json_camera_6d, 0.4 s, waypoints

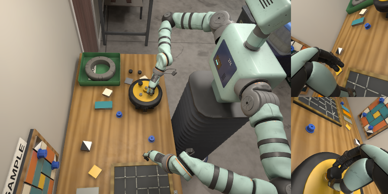R 40 -33 1108, -8 54 84, -59 65 -48, 20, tips 11 24 104, 20 57 106, 5 56 105. L 38 267 787, -8 56 82, 86 46 -23, 47, tips 13 -9 105, 20 -69 106, 6 -69 105. Base. Camera 1898, 9 -56 -83
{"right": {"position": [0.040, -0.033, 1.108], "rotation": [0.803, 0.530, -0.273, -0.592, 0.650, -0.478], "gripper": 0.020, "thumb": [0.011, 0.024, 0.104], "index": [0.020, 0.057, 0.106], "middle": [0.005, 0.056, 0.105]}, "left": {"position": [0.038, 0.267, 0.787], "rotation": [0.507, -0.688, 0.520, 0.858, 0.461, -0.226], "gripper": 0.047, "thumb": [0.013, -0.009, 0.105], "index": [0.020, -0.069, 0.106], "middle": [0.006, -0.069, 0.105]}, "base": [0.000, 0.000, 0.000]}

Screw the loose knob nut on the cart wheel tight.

{"right": {"position": [0.040, -0.032, 1.107], "rotation": [0.036, 0.833, -0.552, -0.996, -0.015, -0.088], "gripper": 0.005, "thumb": [0.015, 0.045, 0.096], "index": [0.019, 0.046, 0.103], "middle": [0.005, 0.045, 0.101]}, "left": {"position": [0.038, 0.268, 0.786], "rotation": [0.507, -0.687, 0.520, 0.858, 0.461, -0.227], "gripper": 0.047, "thumb": [0.013, -0.010, 0.105], "index": [0.020, -0.068, 0.106], "middle": [0.005, -0.068, 0.105]}, "base": [0.000, 0.000, 0.000]}
